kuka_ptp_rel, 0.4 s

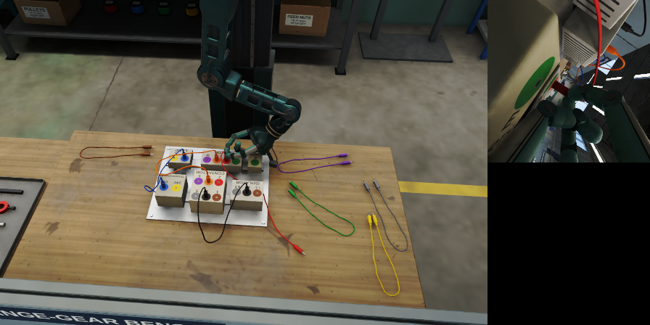R joints -79 -15 92 -24 -107 137, 219 4 915, 49 -85 -21, 14 -16 98, 13, tips 0 29 104, 7 4 148, -7 4 149. Torso joints 830. Base. Camera 1019 159 1866, -63 -8 -77, -13 99 0

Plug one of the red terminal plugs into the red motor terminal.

PTP_REL {A1 -0.03, A2 -0.02, A3 0.77, A4 -0.06, A5 -0.74, A6 -0.30}
GRIP(12.8)
SET_thumb({thumb_x 0.0, thumb_y -5.4, thumb_z 0.2})
